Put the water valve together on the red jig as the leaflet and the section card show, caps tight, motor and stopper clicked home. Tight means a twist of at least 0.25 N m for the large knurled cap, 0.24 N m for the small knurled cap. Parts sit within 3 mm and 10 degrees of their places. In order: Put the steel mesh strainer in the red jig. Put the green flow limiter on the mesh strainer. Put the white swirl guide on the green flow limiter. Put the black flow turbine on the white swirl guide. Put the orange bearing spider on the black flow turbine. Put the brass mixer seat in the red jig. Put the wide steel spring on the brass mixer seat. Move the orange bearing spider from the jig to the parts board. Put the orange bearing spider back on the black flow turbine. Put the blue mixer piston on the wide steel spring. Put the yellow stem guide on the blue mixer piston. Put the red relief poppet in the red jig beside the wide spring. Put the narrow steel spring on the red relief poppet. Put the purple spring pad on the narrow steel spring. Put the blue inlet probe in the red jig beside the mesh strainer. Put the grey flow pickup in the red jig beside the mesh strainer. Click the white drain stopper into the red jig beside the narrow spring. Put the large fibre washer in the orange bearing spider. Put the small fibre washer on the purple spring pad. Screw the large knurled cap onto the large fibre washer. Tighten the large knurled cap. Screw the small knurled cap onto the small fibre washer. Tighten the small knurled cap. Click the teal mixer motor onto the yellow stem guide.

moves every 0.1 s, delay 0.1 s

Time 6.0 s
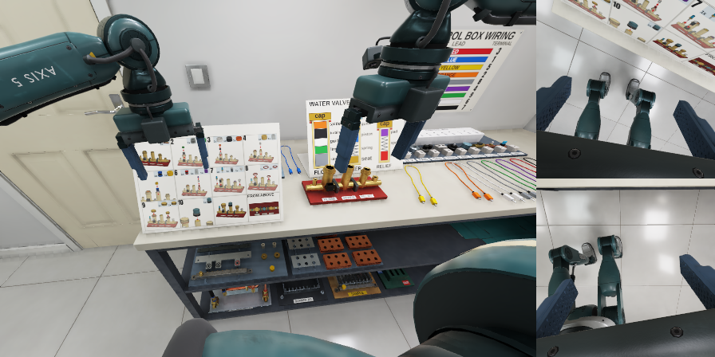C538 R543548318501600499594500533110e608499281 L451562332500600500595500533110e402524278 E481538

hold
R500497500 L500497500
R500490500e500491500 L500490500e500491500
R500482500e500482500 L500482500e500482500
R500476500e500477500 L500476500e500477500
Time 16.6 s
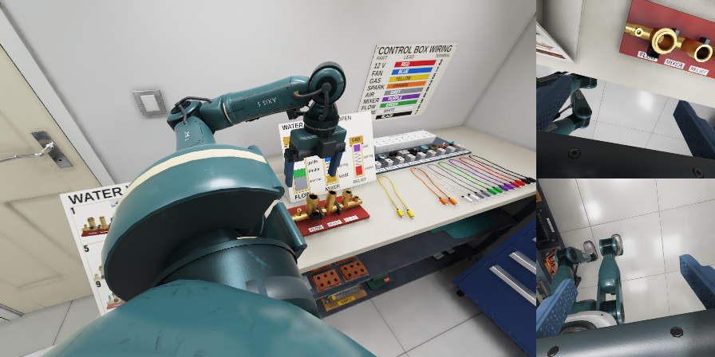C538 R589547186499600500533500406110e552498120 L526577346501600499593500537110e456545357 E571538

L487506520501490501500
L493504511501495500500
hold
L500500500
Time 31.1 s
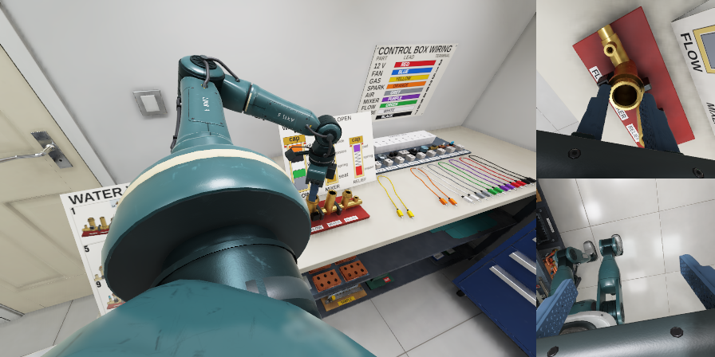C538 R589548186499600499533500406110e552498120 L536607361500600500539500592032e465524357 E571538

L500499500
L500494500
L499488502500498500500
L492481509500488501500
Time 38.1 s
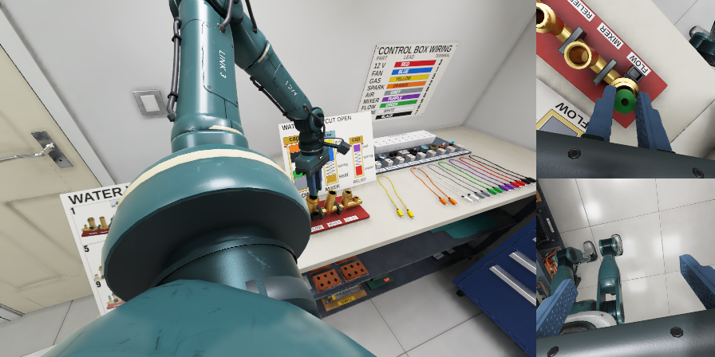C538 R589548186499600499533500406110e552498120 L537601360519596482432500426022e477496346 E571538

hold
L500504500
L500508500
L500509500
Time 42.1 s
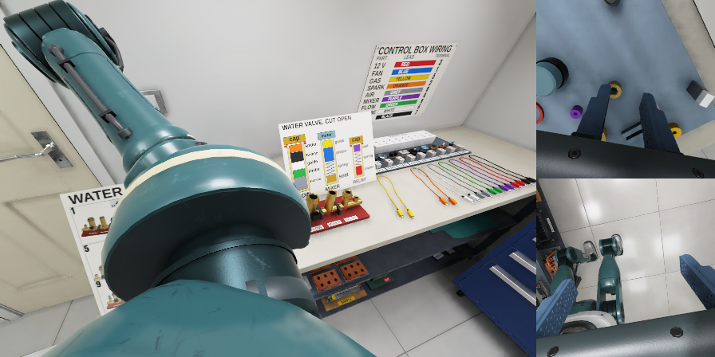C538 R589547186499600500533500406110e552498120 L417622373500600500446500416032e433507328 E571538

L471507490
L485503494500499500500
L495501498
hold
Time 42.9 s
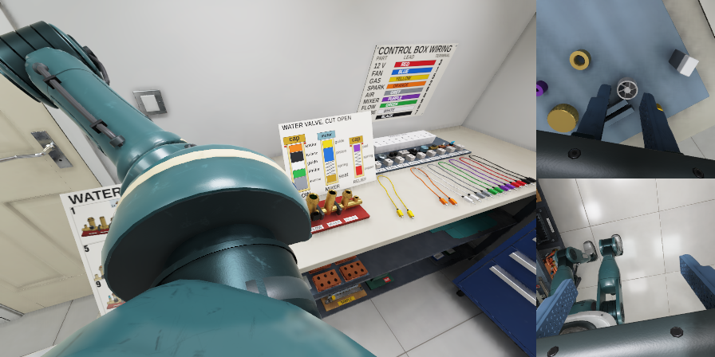C538 R589548186499600499533500406110e552498121 L406626369500600500447500415032e427513325 E571538

L500511500
L500508500
L500504500
hold
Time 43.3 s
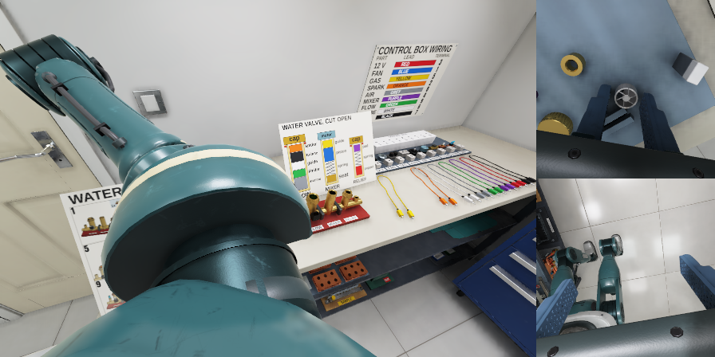C538 R589547186499600499533500406110e552498120 L406630369500600500447500415032e426516326 E571538

hold
L500500500500500500482
hold
hold
hold
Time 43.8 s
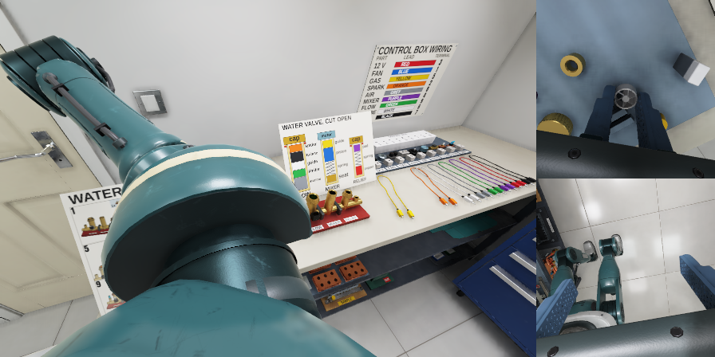C538 R589547186499600499533500406110e552498120 L406630369500600500447500415023e426516326 E571538

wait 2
L500496500500500500490
L502490500
L514482503e506484497
L527476507e513477501
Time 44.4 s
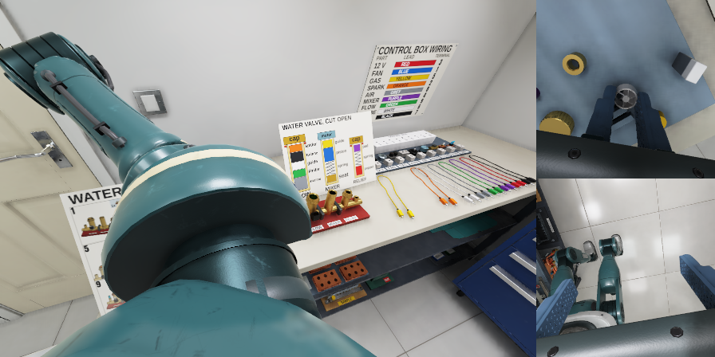C538 R589547186499600499533500406110e552498120 L407628369500600500447500415022e427515326 E571538

L540477511e520475507
L547480512500501500500e524477511
L551483512500504500500e524480511
L551484512500508500500e523483509
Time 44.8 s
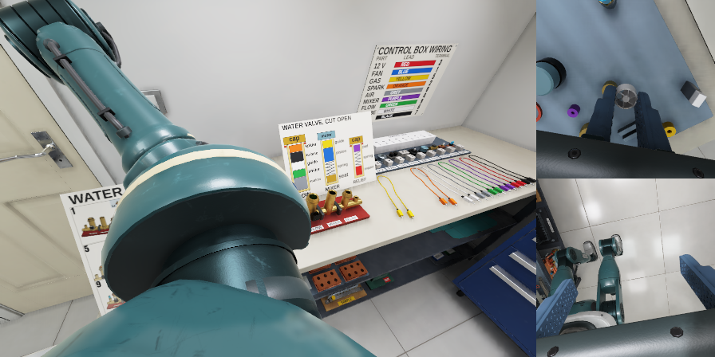C538 R589548186499600499533500406110e552498120 L422619373500600500446500416022e434505328 E571538

L552485511500513500500
L553485510500517499500
L552484509500518499500
L552485508500518500500
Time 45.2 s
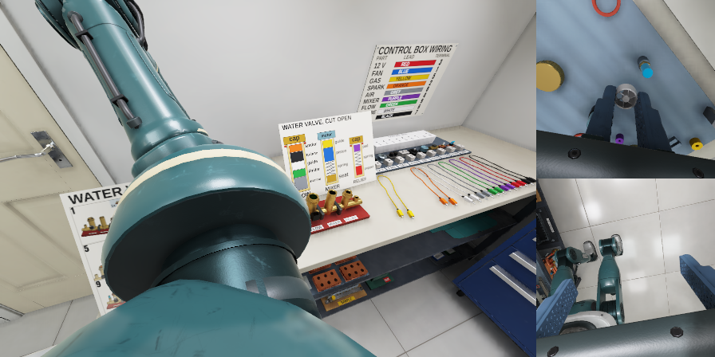C538 R589547186499600499533500406110e552498120 L445612378500600500432500426022e444498332 E571538

L552485507500518500500
L553485506500519499500e514494505
L552484505500518499500e512496504
L552484503500518500500e513497505
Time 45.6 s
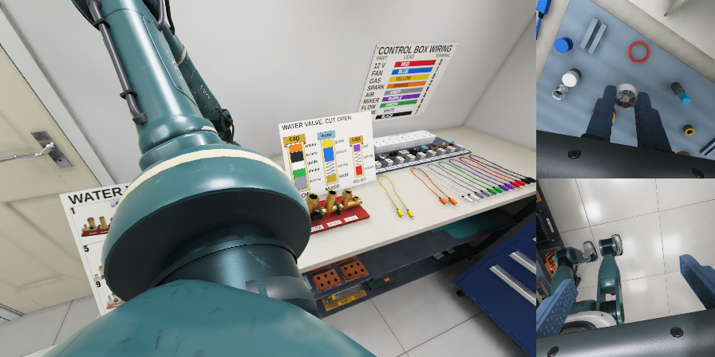C538 R588548186499600499533500406110e552498120 L467606381499600500415500447022e452494334 E571538

L552484501500518500500e514497506
L553484499500518499500
L553486496500518499500
L553487493500519500500
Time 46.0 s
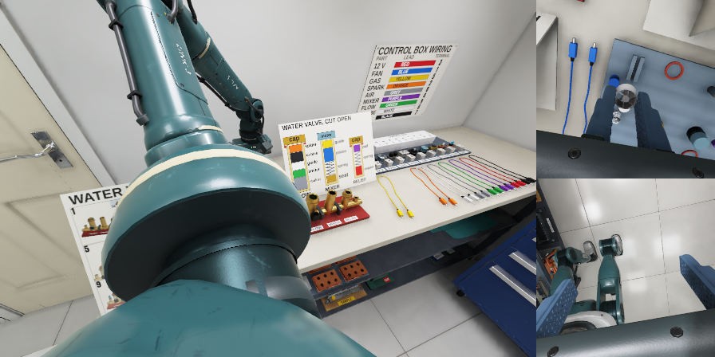C538 R589548186499600499533500406110e552498120 L490599382499600500404500471022e459492336 E571538

L552488489500519500500
L551490485500518499500
L550495480500518499500
L547500475500517500500
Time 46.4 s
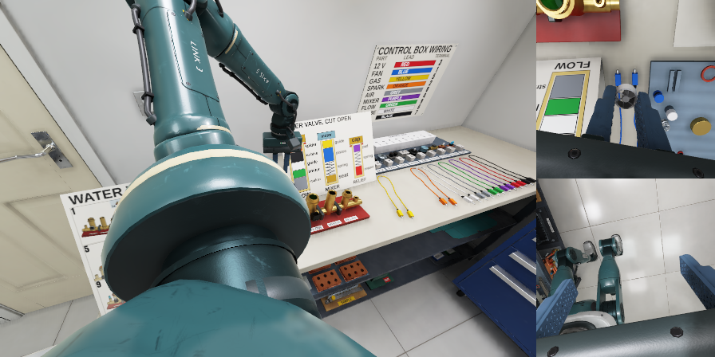C538 R588548186499600499533500406110e552498120 L512594377500600500400500498022e467492340 E571538

L542508472500515500500
L536515471499512499500
L527518476499507499500
L518517483
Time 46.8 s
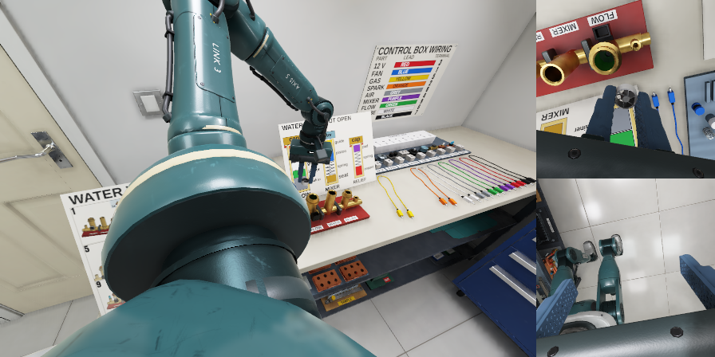C538 R588548186499600499533500406110e552498120 L531597366499600500402499521022e478494344 E571538

L509510492
L503503498
L500500500
hold
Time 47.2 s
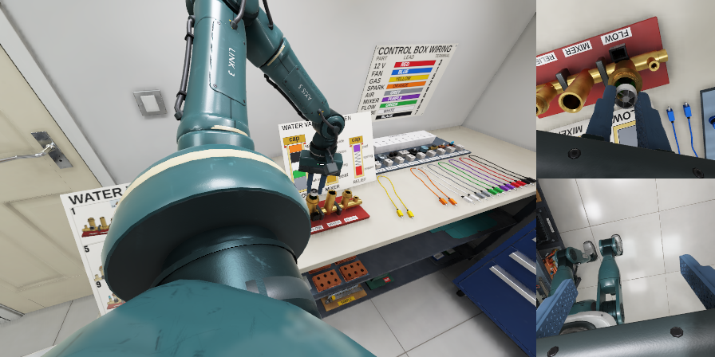C538 R589548186499600499533500406110e552498120 L536602361500600500403500523022e483495345 E571538

L500501500
L500504500
L500508500
L500509500
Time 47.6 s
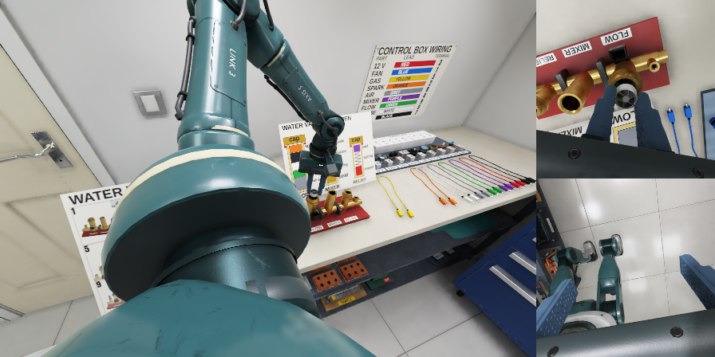C538 R589548186499600499533500406110e552498120 L536603361500600500403500523022e484495346 E571538

L501507500
L500505500
L500504500
L500503500
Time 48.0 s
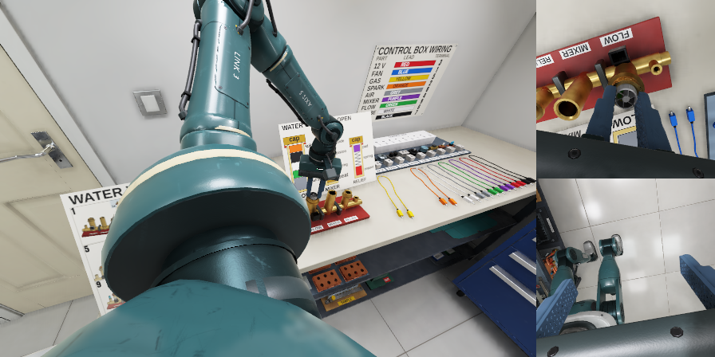C538 R589548186499600499533500406110e552498120 L536606361500600500403500523022e485497347 E571538

hold
hold
hold
L500500500500500500510
hold
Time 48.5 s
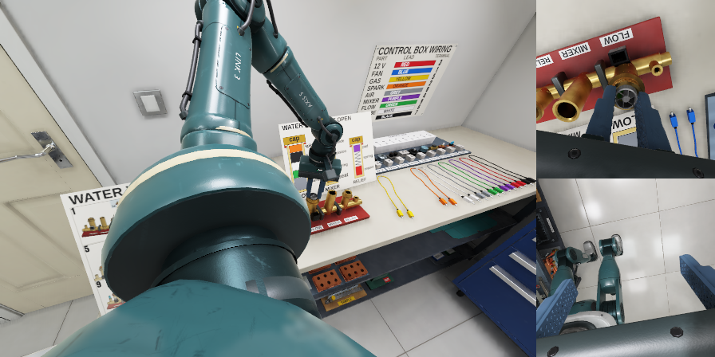C538 R589548186499600499533500406110e552498120 L536606361500600500403500523022e486497347 E571538

hold
hold
L499497500
L499492500
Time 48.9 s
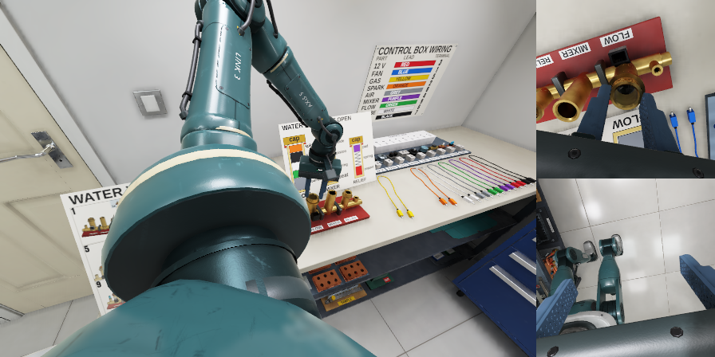C538 R589548186499600499533500406110e552498120 L536606361500600500403500523032e486497347 E571538

L491490505500502500500
L476491513499506500500
L461495519499511500503
L453498521498515500500
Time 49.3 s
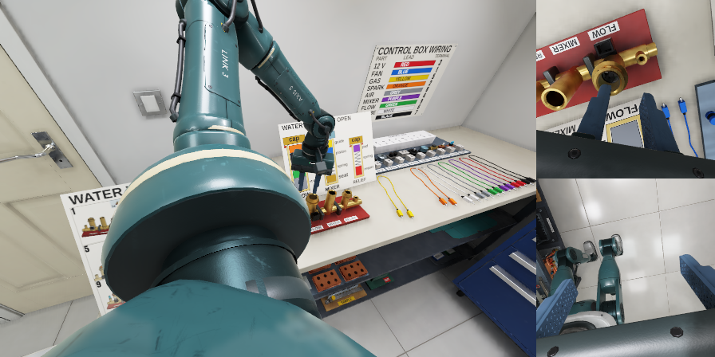C538 R588548186499600500533500406110e552498120 L529603365500600499404500528032e479496346 E571538

L449500520498518501500
L448501519498519502500
L447502518498518502500
L446503517498518502500
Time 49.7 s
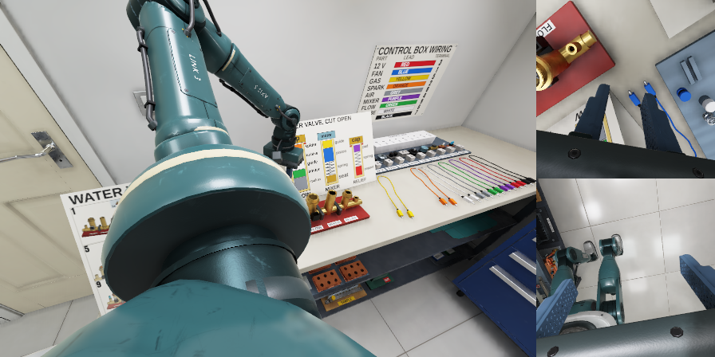C538 R589548186499600500533500406110e552498120 L507603373498600496414500552035e463498343 E571538

L446503517498518502500
L446504515498519502500
L446505515498519502500
L446506514499518502500
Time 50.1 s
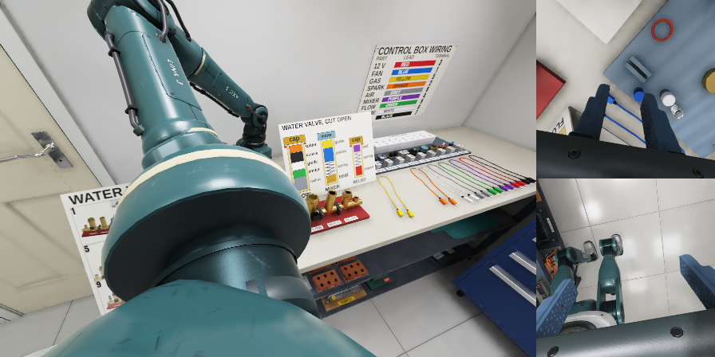C538 R589548186499600500533500406110e552498120 L484604380494600494431500573035e452500339 E571538

L446507513499518502500
L446507513499519502500
L445508513499519503500
L445508512499518503500
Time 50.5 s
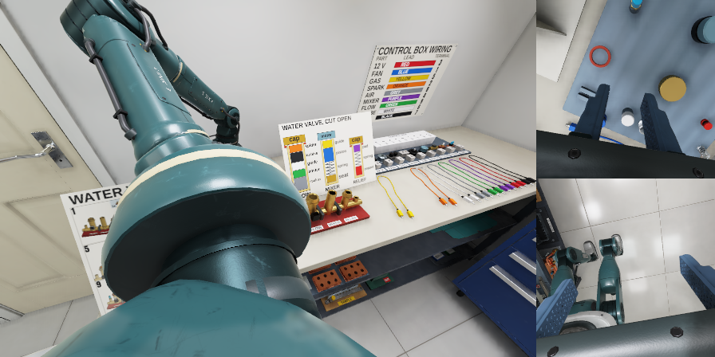C538 R589548186499600500533500406110e552498120 L461607385489599494453500588035e445503336 E571538

L446509511500518502500
L446509511500519502500
L445510511500519503500
L445510511500518503500
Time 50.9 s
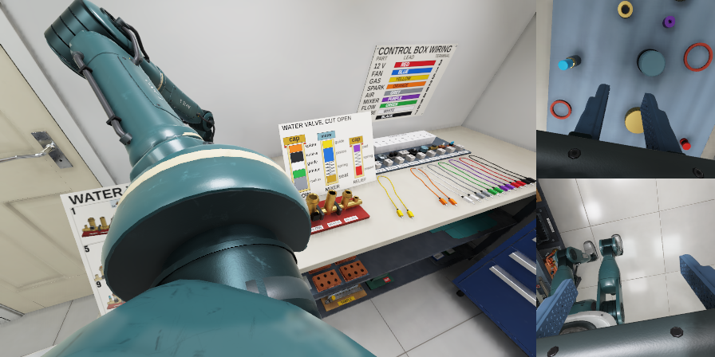C538 R589548186499600500533500406110e552498120 L437611390484599496479500598035e438508335 E571538

L446511510500518503500
L446511510501519503500
L446512511501519503500
L445512511501518503500
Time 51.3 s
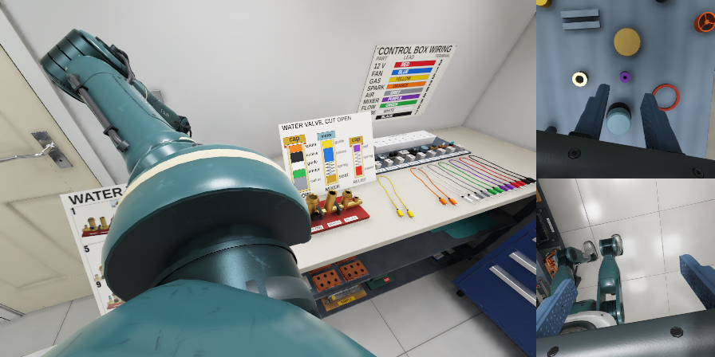C538 R589548186499600500533500406110e552498120 L414615394480598501505500600035e432515334 E571538

L447512510501518503500
L449512510502518503500
L456512509502515502500
L466510508501511502500
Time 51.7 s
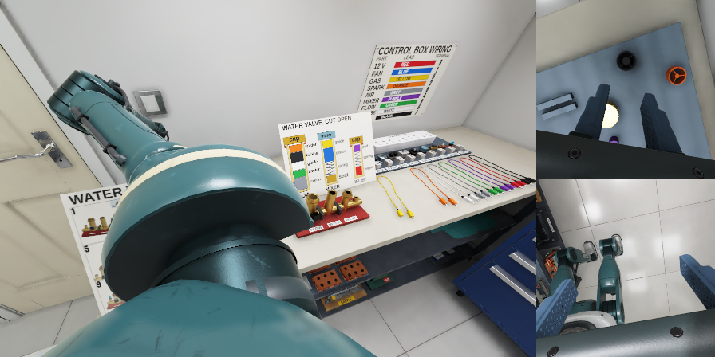C538 R589548186499600500533500406110e552498120 L391620398477597508531500595035e427528332 E571538

L479507506500506502500
L491503503500503501500
hold
hold
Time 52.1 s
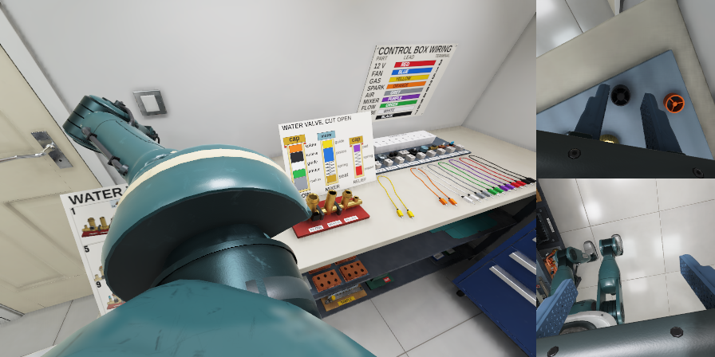C538 R589548186499600500533500406110e552498120 L384622400476597509539501592035e425537333 E571538

hold
L498507500
L497515499
L498517499
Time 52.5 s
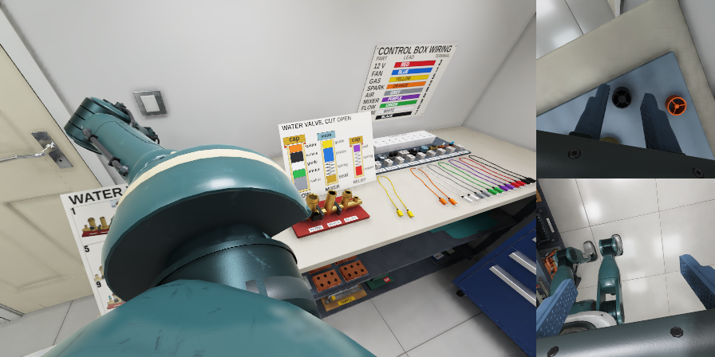C538 R589548186499600499533500406110e552498120 L383624400476597509538500592035e425538333 E571538

L499513500
L500508500
L501504500
L500502500
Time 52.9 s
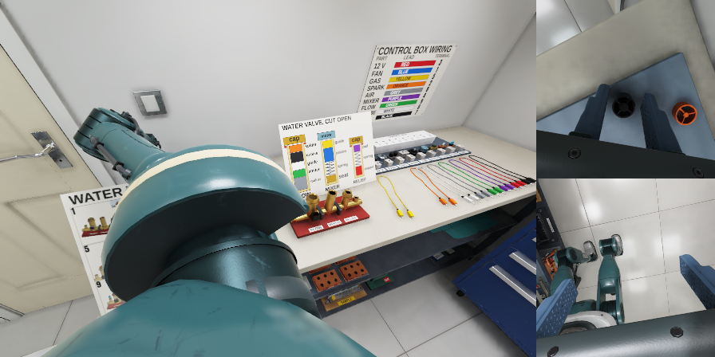C538 R589548186499600499533500406110e552498120 L383629399476597510538500592035e426542334 E571538

hold
hold
L500499500500500500479
hold
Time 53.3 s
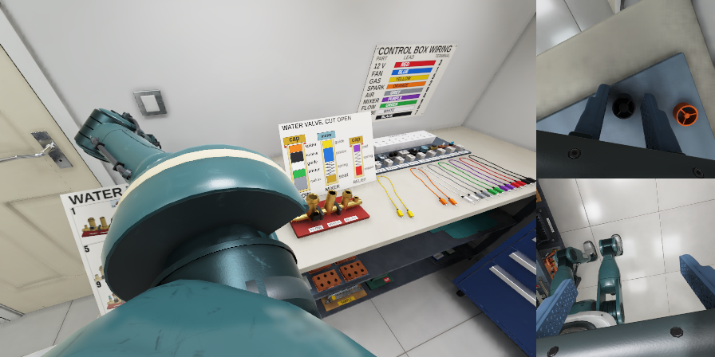C538 R589548186499600499533500406110e552498120 L383630399476597510538500592033e426543334 E571538

L500500500
hold
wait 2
L500496500
L503490499
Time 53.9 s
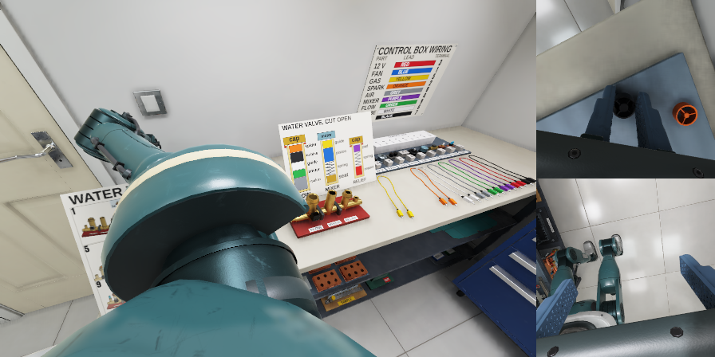C538 R589548186499600499533500406110e552498120 L383629399476597510538500592023e426543334 E571538

L517484496
L533482493e499462492
L545481491e503458493
L552482491500499500500e509458496
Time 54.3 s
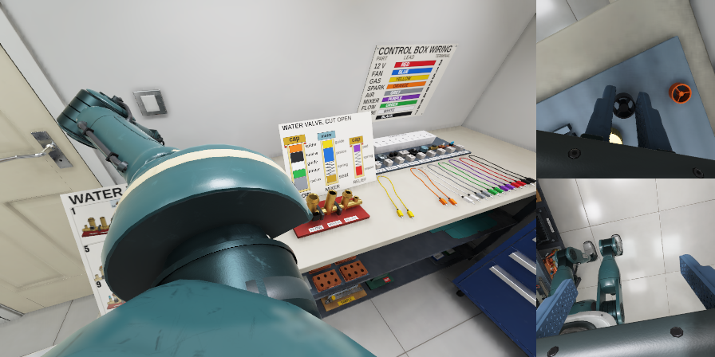C538 R589548186499600499533500406110e552498120 L390624398476596510538500592023e425532332 E571538

L555484490
L555485490500498499500
L555485490500496499500
L554486491499494500500
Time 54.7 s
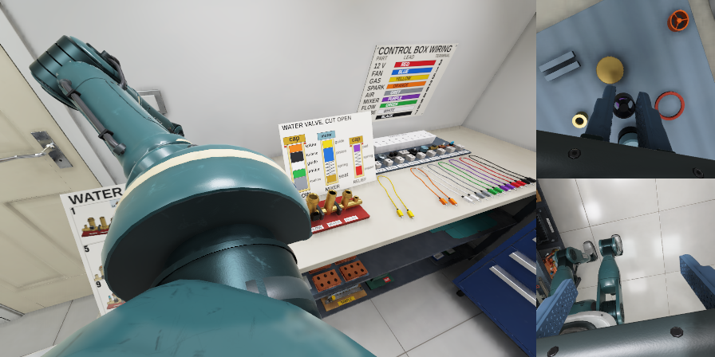C538 R589548186500600499533500406110e552498120 L412617394475596510537500593023e430515331 E571538

L555487491499493500500
L555487491499493500500e517483504
L554487491500494500500e515487504
L554488491500494500500
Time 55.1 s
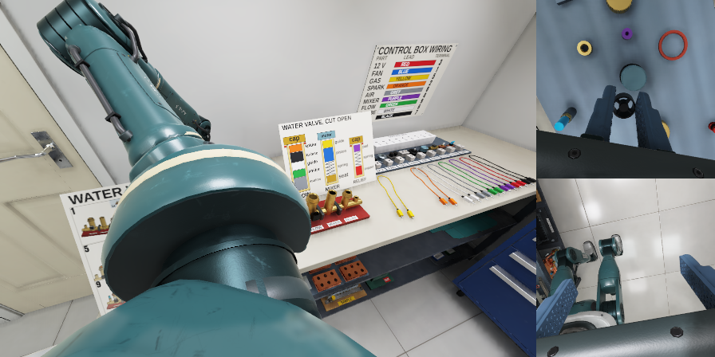C538 R589548186499600499533500406110e552498120 L436611390475596507528500596023e439505333 E571538

L555489491500493500500
L556489491499493499500
L555489491499493499500
L555490491500493500500
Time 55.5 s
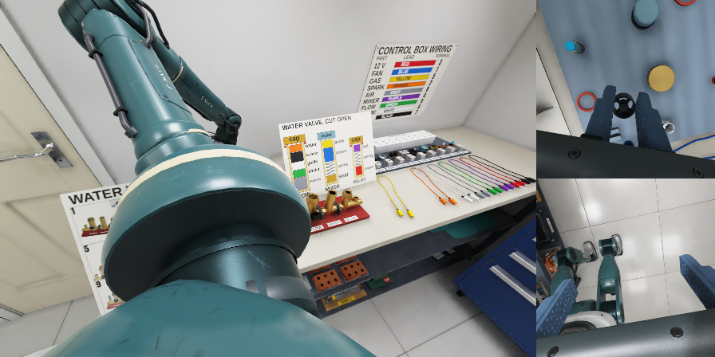C538 R589548186499600499533500406110e552498120 L459606387474596505519500598023e446501336 E571538

L554491490500494500500
L555492490500494500500
L555493489500493500500e515512517
L555494487500493500500
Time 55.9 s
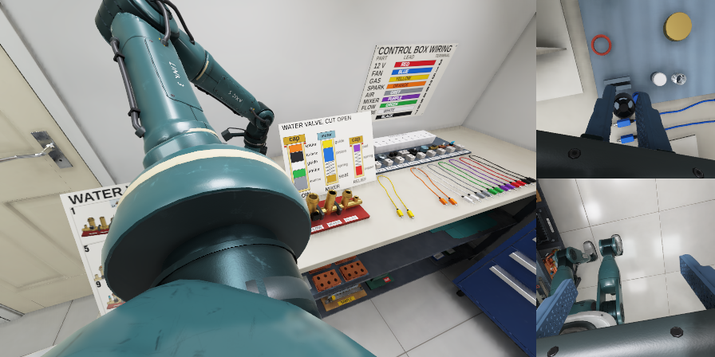C538 R589548186499600499533500406110e552498120 L483602383474597503509500600023e453502342 E571538

L554495485500494500500
L553496483499494500500
L552497480499493500500
L551498477500493500500
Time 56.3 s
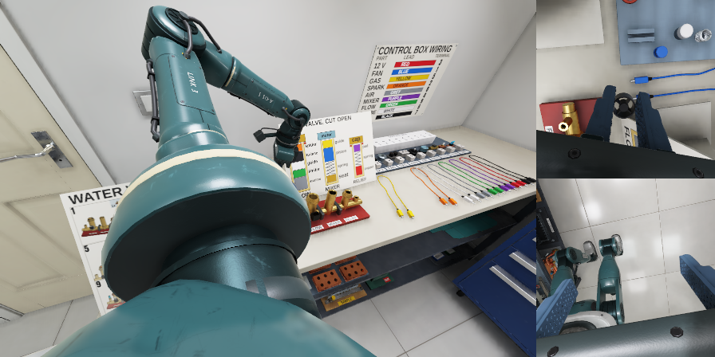C538 R589548186499600499533500406110e552498121 L507600376474596500499500600023e461509350 E571538

L547499475501494500500
L542500475500495499500e527515512
L535501478500496499500e529503507
L529502482
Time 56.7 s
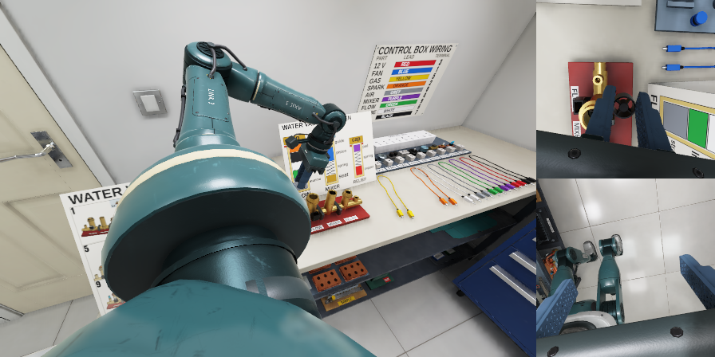C538 R589547186500600499533500406110e552498120 L526600366473596498490500599023e471519357 E571538

L518502489
hold
L502500499
hold
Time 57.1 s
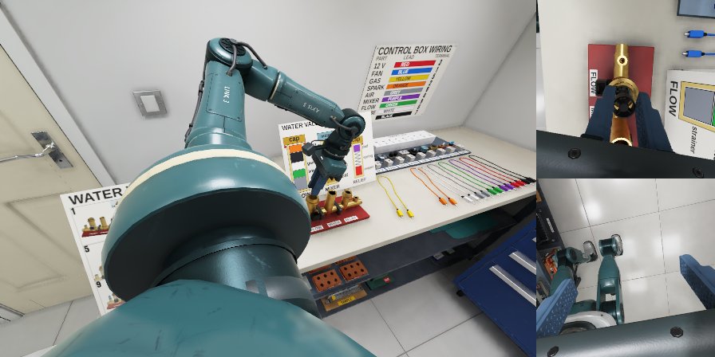C538 R588548186499600499533500406110e552498120 L534601361474596497488499599023e479518358 E571538

L500500500
hold
L499504500
L498508500
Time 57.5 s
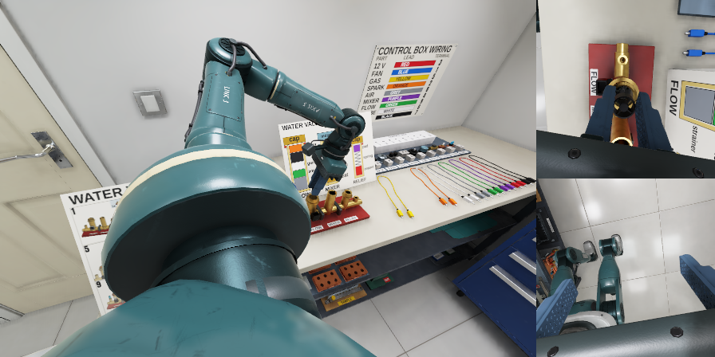C538 R589548186499600499533500406110e552498120 L534601361474597497488500599023e479518358 E571538

L499510500
L500508500
L500506500
L500506500
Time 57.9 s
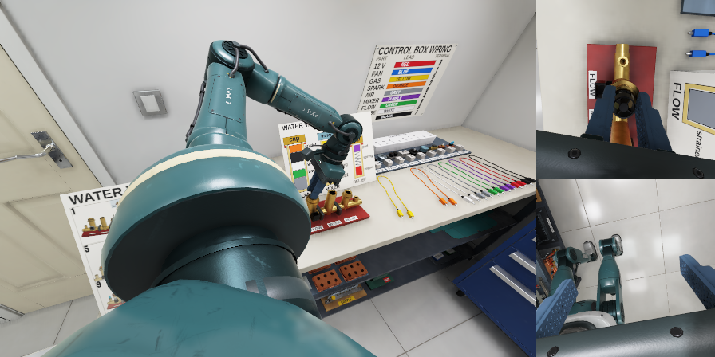C538 R589548186499600499533500406110e552498120 L534605361474597497488500599023e480519358 E571538

hold
L501503501
hold
hold
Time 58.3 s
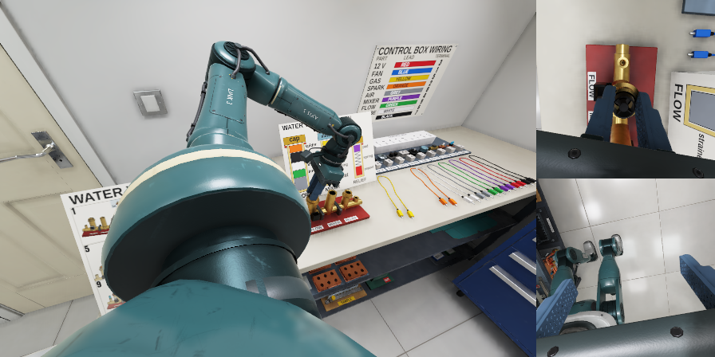C538 R589548186499600499533500406110e552498120 L534606361474596497488500599023e481519359 E571538

L501500500500500499510
hold
L501500500500500500500
hold
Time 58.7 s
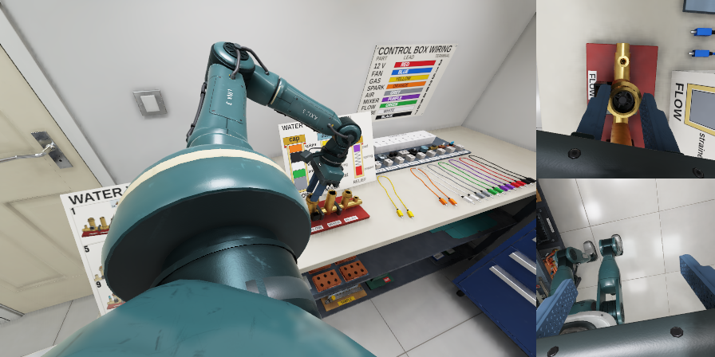C538 R589548186499600499533500406110e552498120 L534606361475597497488500599033e480519359 E571538

L500499500
L500495500
L499490501
L487489507
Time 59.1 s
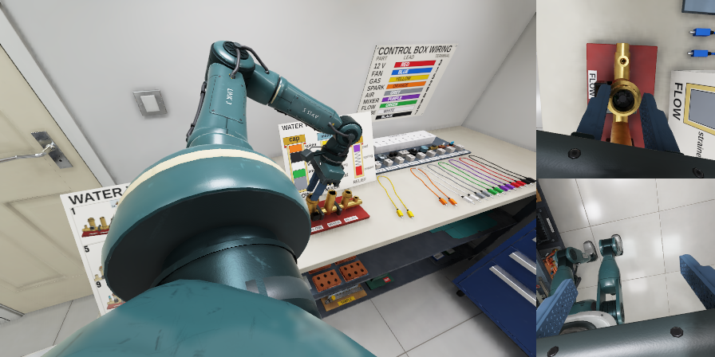C538 R589548186499600499533500406110e552498120 L534605361474597497488500599033e481519358 E571538

L473492514e468508498
L463497517500501500500e466502494
L459500519500503501500e472487489
L456502521500506502500
